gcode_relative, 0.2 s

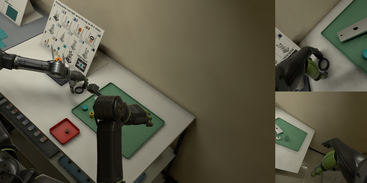R 418 -325 1227, 0 0 -100, 100 0 0, 96, tips 15 -12 123, 21 106 124, 4 106 125, -13 107 122, -28 104 102. L 570 241 814, 0 0 -100, -100 0 0, 58, tips 15 -10 124, 24 -83 125, 6 -83 125, -10 -40 66, -21 -39 60. Base. Camera 9 -709 2017, 50 46 -74, 75 -65 11

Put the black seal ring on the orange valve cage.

T2 G91 G1 X0.0 Y0.0 Z0.5 A0.0 B0.0 C0.0 S48.9
T2 M100 (thumb) 0.0 -5.0 0.0
T2 M100 (index) 0.0 5.2 0.0
T2 M100 (middle) -0.1 5.5 -0.1
